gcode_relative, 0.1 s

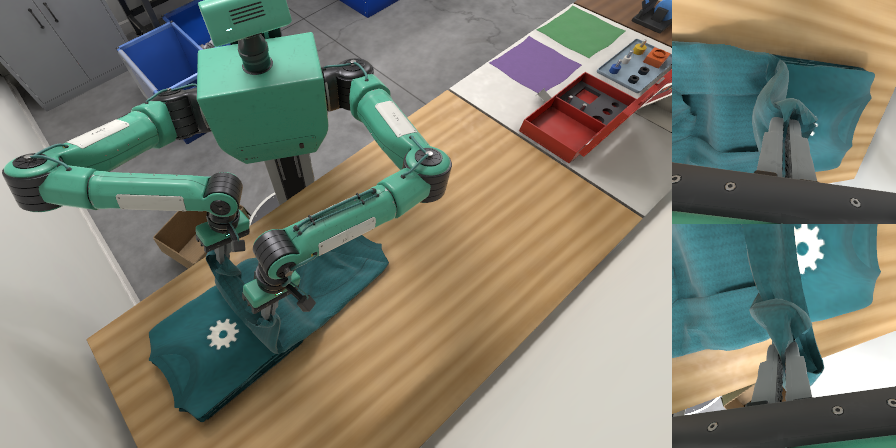R 494 -157 1045, 17 -30 -94, 47 -81 35, 5. L 654 -58 1047, 17 -29 -94, 46 -82 34, 4. Base. Camera 971 102 1900, -51 3 -86, 16 98 -7

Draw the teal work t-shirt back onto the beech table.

T1 G91 G1 X1.1 Y-8.7 Z0.2 A0.0 B0.0 C-0.9 S6.6
T2 G91 G1 X2.4 Y-11.4 Z0.6 A0.1 B-0.4 C-0.8 S6.0
M100 (base) -3.4 1.9 0.8
